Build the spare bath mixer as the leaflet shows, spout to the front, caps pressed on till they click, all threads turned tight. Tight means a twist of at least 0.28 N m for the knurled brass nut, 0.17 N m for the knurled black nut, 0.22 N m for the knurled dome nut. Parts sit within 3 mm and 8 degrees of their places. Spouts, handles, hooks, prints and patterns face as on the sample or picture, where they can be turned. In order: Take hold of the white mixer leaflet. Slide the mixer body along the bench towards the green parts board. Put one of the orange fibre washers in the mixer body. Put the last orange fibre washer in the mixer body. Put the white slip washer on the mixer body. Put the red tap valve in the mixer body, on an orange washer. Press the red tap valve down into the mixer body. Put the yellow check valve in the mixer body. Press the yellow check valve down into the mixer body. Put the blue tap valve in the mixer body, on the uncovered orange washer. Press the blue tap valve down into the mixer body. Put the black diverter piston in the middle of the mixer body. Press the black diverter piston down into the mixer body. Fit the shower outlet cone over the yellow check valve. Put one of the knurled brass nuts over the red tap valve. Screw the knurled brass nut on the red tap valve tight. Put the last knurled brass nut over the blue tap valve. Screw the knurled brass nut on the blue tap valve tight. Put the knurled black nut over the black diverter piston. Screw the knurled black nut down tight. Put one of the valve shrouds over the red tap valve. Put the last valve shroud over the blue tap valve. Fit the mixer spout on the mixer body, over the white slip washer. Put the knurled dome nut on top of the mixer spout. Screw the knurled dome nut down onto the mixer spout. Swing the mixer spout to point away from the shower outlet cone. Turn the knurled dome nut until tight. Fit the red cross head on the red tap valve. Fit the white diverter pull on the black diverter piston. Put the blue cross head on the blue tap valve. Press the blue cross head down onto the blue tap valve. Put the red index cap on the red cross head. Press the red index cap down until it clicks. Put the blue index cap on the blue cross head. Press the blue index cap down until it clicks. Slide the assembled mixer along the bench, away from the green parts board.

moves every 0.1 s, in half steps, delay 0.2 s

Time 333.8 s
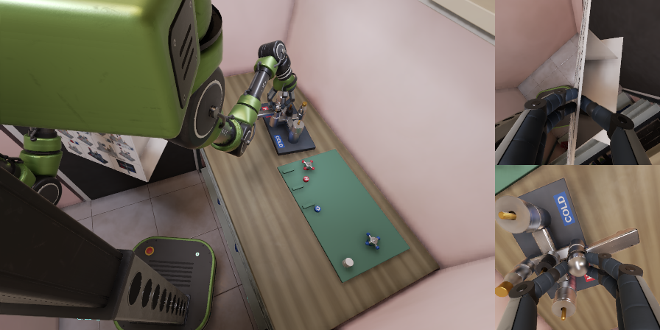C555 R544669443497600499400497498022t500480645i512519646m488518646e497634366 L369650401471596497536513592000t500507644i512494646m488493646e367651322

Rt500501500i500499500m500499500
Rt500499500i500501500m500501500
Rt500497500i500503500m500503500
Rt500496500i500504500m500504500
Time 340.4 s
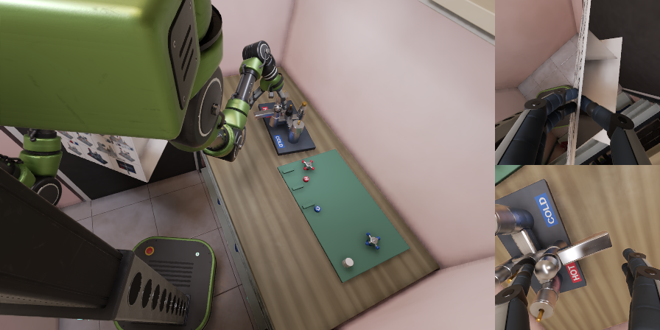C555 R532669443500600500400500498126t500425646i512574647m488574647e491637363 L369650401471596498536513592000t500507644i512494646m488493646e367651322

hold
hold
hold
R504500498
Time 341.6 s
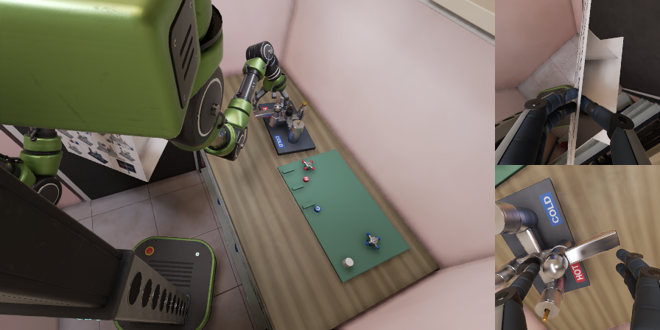C555 R536670443500600500400500498111t500436645i512563647m488563647e492636363 L369650401471596497536513592000t500507644i512494646m488493646e367651322

R515500496t500510501i500493501m500496501
R514500498t500504500i500497500m500497500
R514500498t500510500i500490500m500489500
R516498499t500511500i500490500m500490500
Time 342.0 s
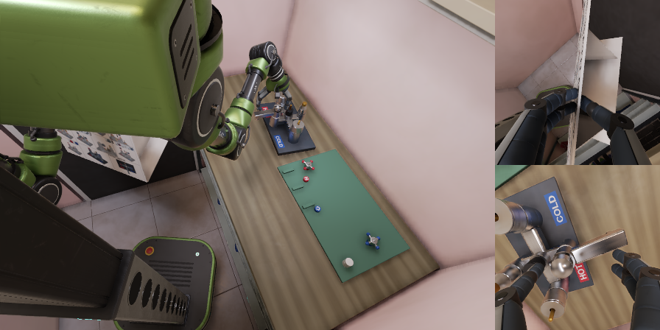C555 R539670443500600500400500498098t500443646i512558647m488557647e493636364 L369650401471596497536513592000t500507644i512494646m488493646e367651322

R517498497500496500500t500511500i500489500m500489500
R517498497500470500500t500511500i500489500m500489500
R515498496500442500500t500511500i500489500m500489500
R514498498500420500500t500512500i500488500m500488500
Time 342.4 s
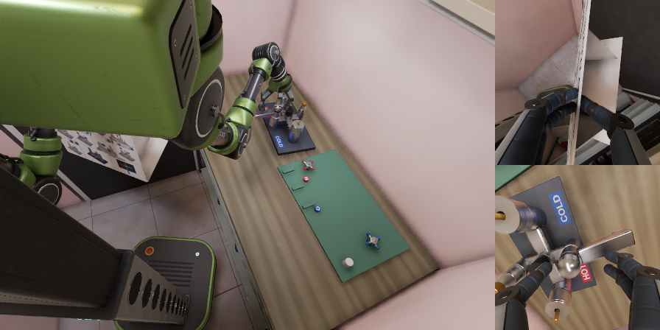C555 R541670443500600500400500497074t500455646i512546647m488545647e495635364 L369650401471596497536513592000t500507644i512494646m488493646e367651322

R514498498502412501500t500512500i500488500m500488500
R510498500503410500500t500505500i500488500m500489500
R504498501503414500500t500506500i500494500m500494500
R501498498501438498500t500506500i500494500m500494500
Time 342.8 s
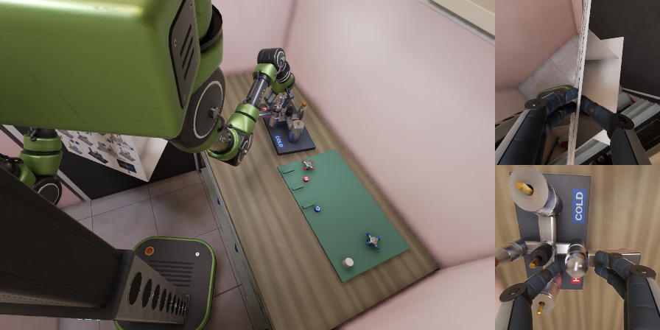C555 R544670443500600499411499455046t500469646i512532647m488531647e495638360 L369650401471596498536513592000t500507644i512494646m488493646e367651322

Ri500494500m500494500
R500498497t500506500i500494500m500494500
Rt500506500i500494500m500494500
Rt500506500i500494500m500494500
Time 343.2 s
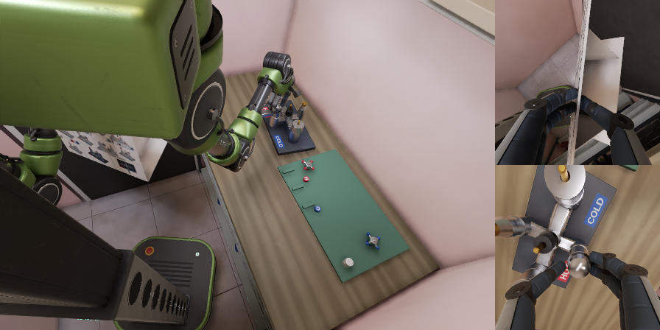C555 R544670443500600500430500428032t500475646i512524647m488523647e496639356 L369650401471596497536513592000t500507644i512494646m488493646e367651322

Rt500506499i500494499m500499499
Rt500507498i500494498m500493498
Rt500518492i500486494m500484494
Rt500528485i500477490m500476490
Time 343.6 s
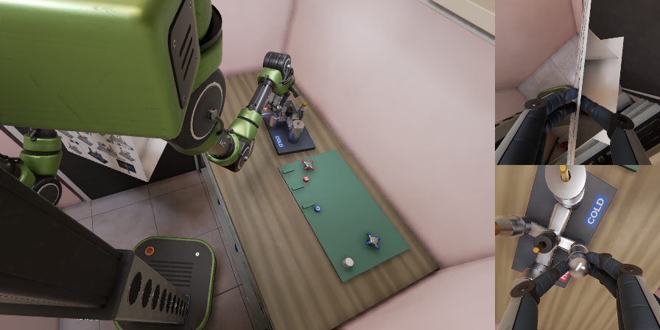C555 R544670443500600500431500428024t500480646i512520647m488521647e496639356 L369650401471596497536513592000t500507644i512494646m488493646e367651322

Rt500530484i500475489m500474489
Ri500475489m500473489
Rt500528485
hold
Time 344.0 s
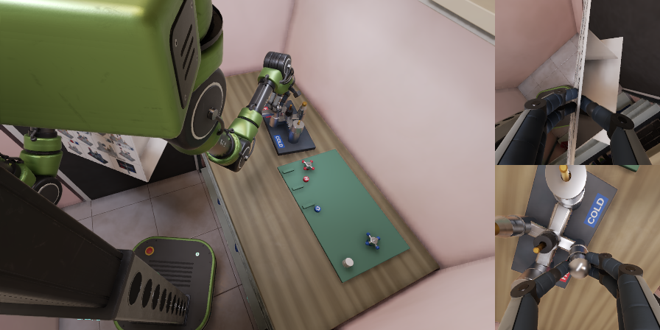C555 R544670444500600499430499428021t500482645i512520647m488520647e496639356 L369650401471596497536513592000t500507644i512494646m488493646e367651322

hold
hold
hold
R497496498
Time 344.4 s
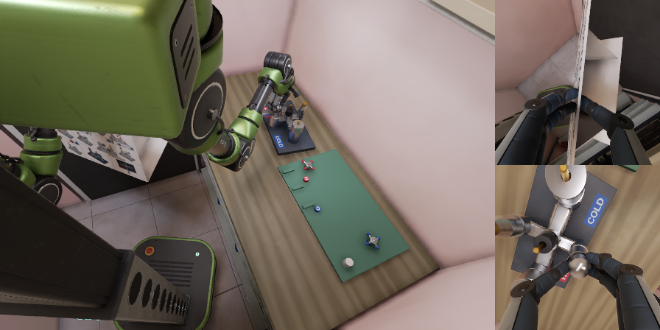C555 R544670444500600499431499428021t500482645i512520647m488520647e496639356 L369650401471596497536513592000t500507644i512494646m488493646e367651322

hold
hold
R498494496503514500500
R498494496504530498500
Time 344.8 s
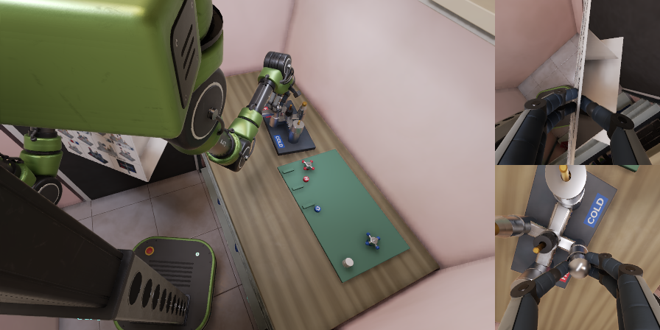C555 R544670444500600499430499428021t500482645i512520647m488520647e496639356 L369650401471596497536513592000t500507644i512494646m488493646e367651322

R495494496504542498500
R497494498501546498500
R497494498501548498500
R497494498501548498500
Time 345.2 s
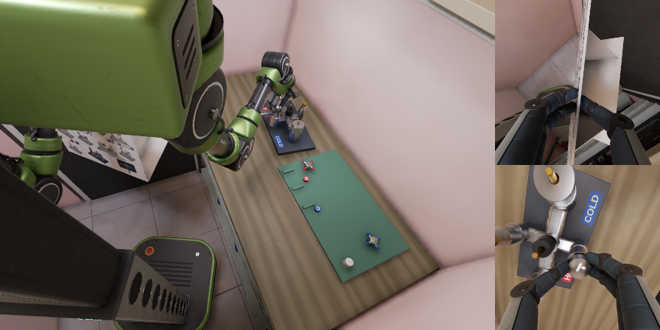C555 R544670443500600500420500440021t500481645i512519647m488520647e496639357 L369650401471596497536513592000t500507644i512494646m488493646e367651322

R497494498501548498500
R497494498501548498500
R497494498501548498500
R497494498500550497500
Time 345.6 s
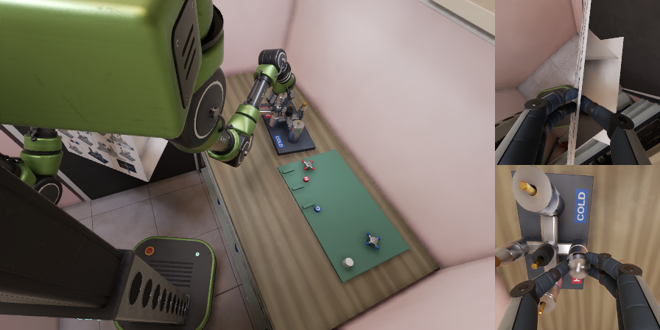C555 R544670443500600500407500463021t500481645i512519647m488520647e496638359 L369650401471596497536513592000t500507644i512494646m488493646e367651322

R497494498500550497500
R497494498500548497500
R497494498501548498500
R497494500501548498500
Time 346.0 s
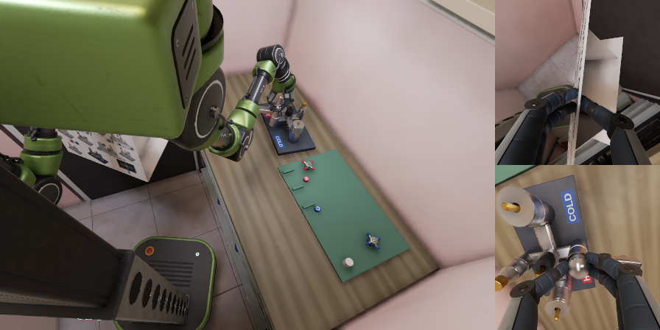C555 R544670443500600500401500490021t500481645i512519647m488519647e496636363 L369650401471596497536513592000t500507644i512494646m488493646e367651322

R497494500500548497500
R497494500500548497500
R498494499500548497500
R498494499500548497500
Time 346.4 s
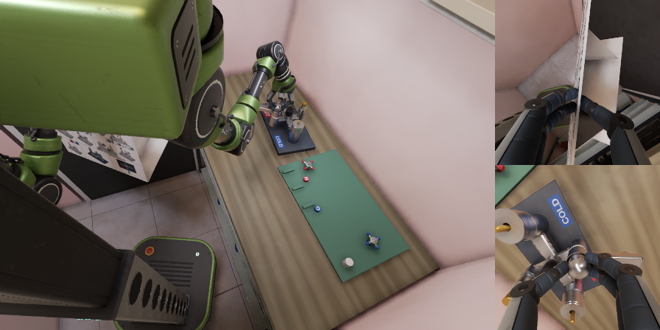C555 R544670443500600500401500516021t500481645i512519647m488519647e496634366 L369650401471596498536513592000t500507644i512494646m488493646e367651322

R498494499500538497500
R497494500501528496500
R498494499501520498500
R498494499501518498500
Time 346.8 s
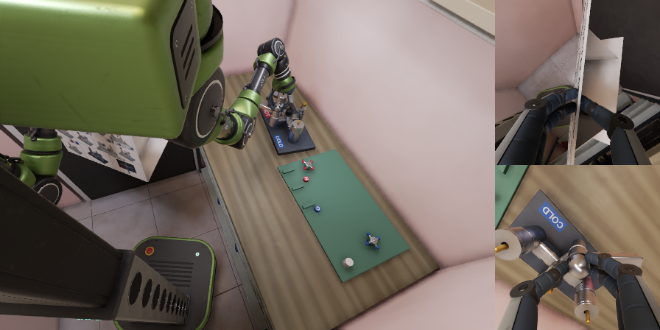C555 R544670443500600500408500539021t500481645i512519647m488519647e498631370 L369650401471596497536513592000t500507644i512494646m488493646e367651322

R500494500500518497500
R497494500500520497500
R497494500500528497500
R500494500500534497500
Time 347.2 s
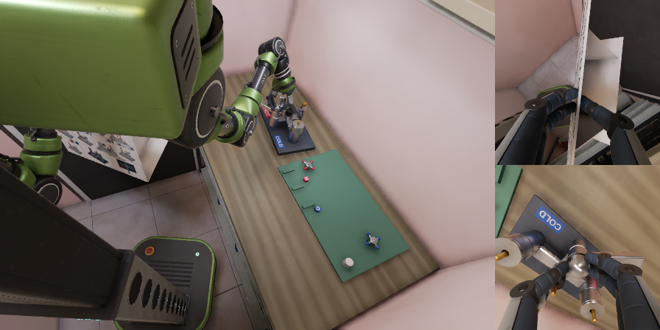C555 R544670443500600500412500548021t500481645i512519647m488519647e498629371 L369650401471596497536513592000t500507644i512494646m488493646e367651322

R498494499500528497500
hold
hold
hold
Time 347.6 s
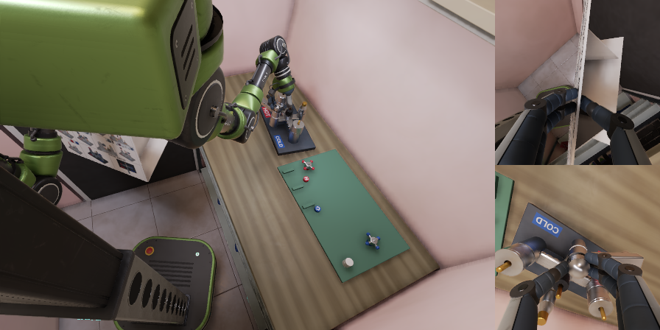C555 R544670443500600500421500562021t500481645i512519647m488519647e499627374 L369650401471596497536513592000t500507644i512494646m488493646e367651322

hold
Rt500516494i500487496m500486495
R497494498t500499500i500499500m500499500
Rt500499500i500502500m500501500
Rt500498500i500503500m500503500
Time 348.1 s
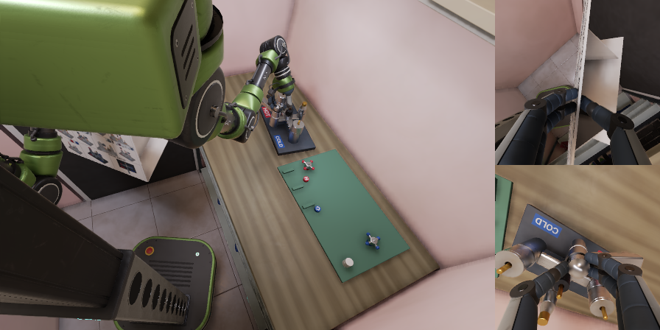C555 R544670443500600500422500562021t500481645i512519647m488519647e499627374 L369650401471596497536513592000t500507644i512494646m488493646e367651322

Rt500498500i500504500m500504500
R498498496t500496500i500505500m500506500
Rt500495500m500504500
Rt500497500
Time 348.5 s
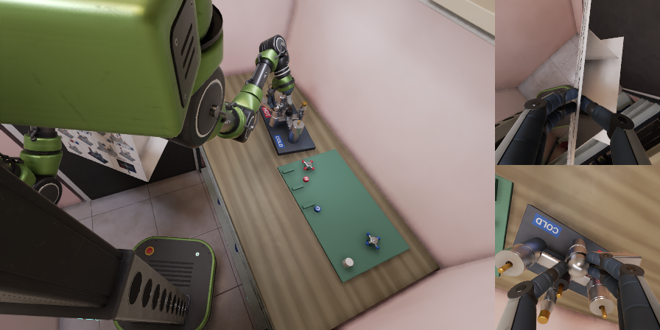C555 R544669443501600500422501563028t500477645i512522647m488522647e499627374 L369650401471596497536513592000t500507644i512494646m488493646e367651322

Rt500499500
R500498497500494500500m500500499
R500498497500470500500
R500496500500442500500
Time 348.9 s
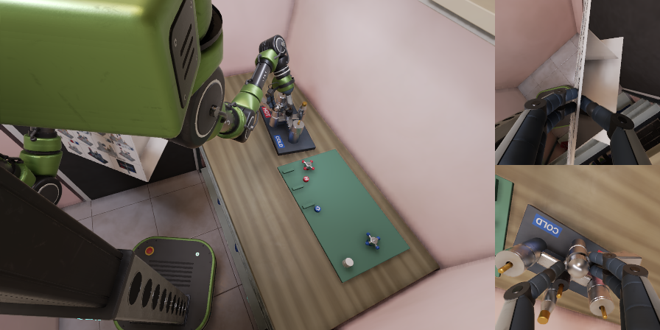C555 R544670443501600500422501563036t500473645i512525647m488526647e499627374 L369650401471596497536513592000t500507644i512494646m488493646e367651322

R500496500502422501500
R500496500502414501500
R500498500500410500500
R498498499501414498500t500504500i500495500m500496500
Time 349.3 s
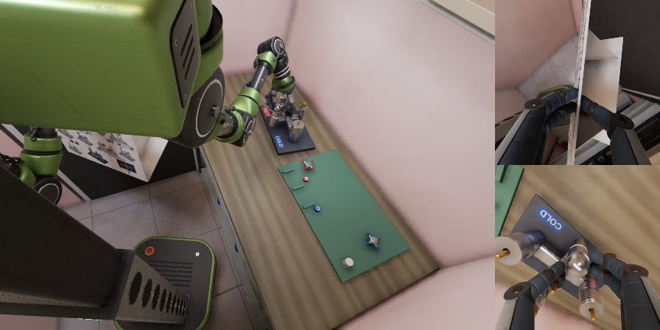C555 R544669443501600500406500535035t500473645i512526647m488525646e497632369 L369650401471596497536513592000t500507644i512494646m488493646e367651322

R500498497501438498500t500505500i500494500
R500498497t500505500i500494500m500496500
Rt500505500i500494500m500496500
Rt500500499i500499500m500496501
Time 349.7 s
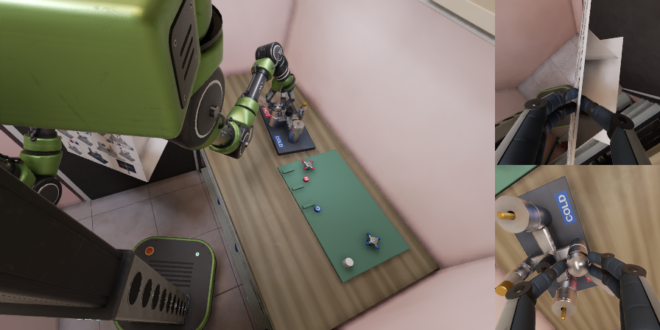C555 R544669443501600500400501494030t500476645i512522647m488523646e496635364 L369650401471596497536513592000t500507644i512494646m488493646e367651322

Rm500496500
Rt500507498i500493498m500496499
Rt500519493i500484494m500489495
Rt500524490i500480492m500485493
Rm500485494
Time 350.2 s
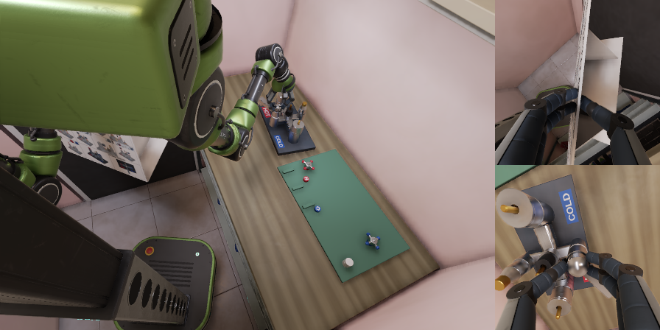C555 R544669443501600501401501490023t500479645i512519647m488519646e495636363 L369650401471596497536513592000t500507644i512494646m488493646e367651322

Rt500522492i500481493
Rt500521492
hold
hold
R500498497500514500500
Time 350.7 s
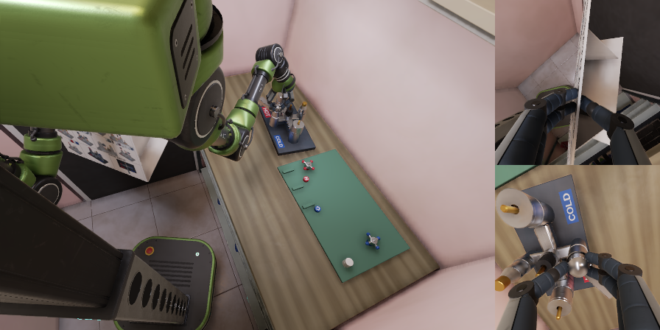C555 R544670443501600500401501490022t500480645i512519647m488518646e496636363 L369650401471596497536513592000t500507644i512494646m488493646e367651322

R501498498499528502500
R501498498499540502500
R500498497499544502500
R500498497500546500500
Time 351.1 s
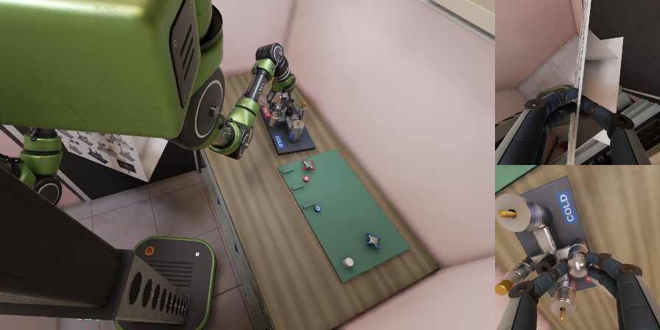C555 R544670443500600500400500499022t500480644i512519647m488518646e496635364 L369650401471596498536513592000t500507644i512494646m488493646e367651322

R500498497500546500500
R498498499500546500500
R498498499500546500500t500522491i500479492m500484494
R500498497500546500500
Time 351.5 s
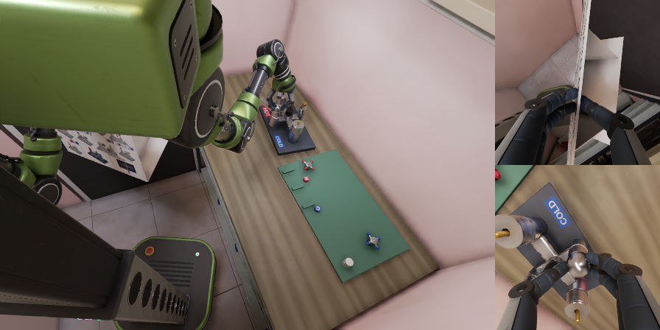C555 R544670443500600500403500524022t500480644i512519647m488519646e497632368 L369650401471596497536513592000t500507644i512494646m488493646e367651322

R500498497501544498500t500524490i500478491m500483493
R500498497500544500500t500526488i500476490m500480492
R498498499500542500500
R498498499500532500500t500527487i500475489m500479491
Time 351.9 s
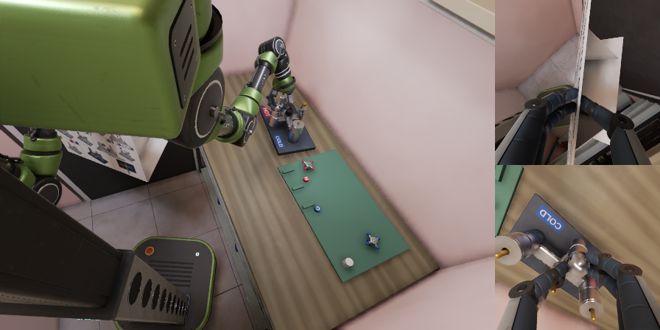C555 R544670443500600500413500549022t500480644i512519647m488518646e498629371 L369650401471596497536513592000t500507644i512494646m488493646e367651322

Rt500529486i500474489m500478491
hold
hold
hold
